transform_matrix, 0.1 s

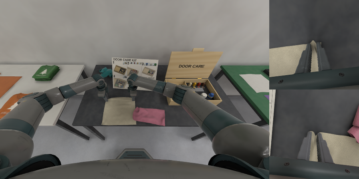R 611 12 14, 0 0 -100, -100 -4 -1, 15. L 604 259 14, 0 0 -100, 100 4 0, 15. Base. Head 0 52. Camera 131 1 771, 61 0 -79, 0 -100 0
right matrix: 0.035 -0.999 0.005 0.611 -0.999 -0.035 0.002 0.012 -0.002 -0.005 -1.000 0.014; gripper: 0.015
left matrix: -0.035 0.999 -0.001 0.604 0.999 0.035 -0.001 0.259 -0.001 -0.001 -1.000 0.014; gripper: 0.015
base: 0.000 0.000 0.000
head: 0.000 0.906

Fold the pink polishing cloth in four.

right matrix: 0.035 -0.999 -0.005 0.607 -0.999 -0.035 0.002 0.011 -0.002 0.005 -1.000 0.010; gripper: 0.011
left matrix: -0.035 0.999 -0.002 0.600 0.999 0.035 -0.002 0.260 -0.002 -0.002 -1.000 0.010; gripper: 0.012
